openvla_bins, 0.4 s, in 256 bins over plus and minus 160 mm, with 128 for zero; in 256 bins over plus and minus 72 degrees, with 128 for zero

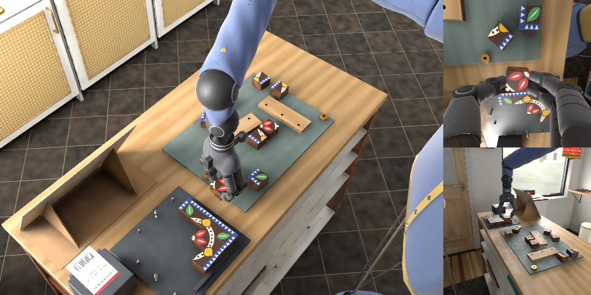R -1 99 1291, -1 61 79, 66 60 -45, 39, tips 0 -31 176, 15 31 178, -15 30 178. Base. Camera 1189, 1 -61 -79

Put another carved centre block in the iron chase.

94 159 103 128 164 175 41 128 128 128 128 128 128 128 128 128 128 128 128
